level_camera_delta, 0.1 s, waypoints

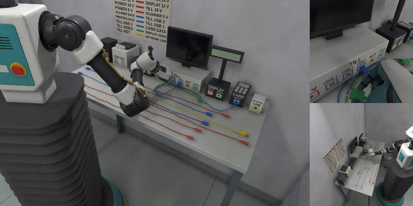R 75 622 1104, 1 86 50, 100 0 0, 8, tips 16 31 124, 15 62 126, 7 45 63, -10 43 56, -22 42 51. Base. Camera 695, 2 59 81, 100 -3 0

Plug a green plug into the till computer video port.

R542501472499519500492t500508498i501492498m500500500r500499501l501500500 B500500500
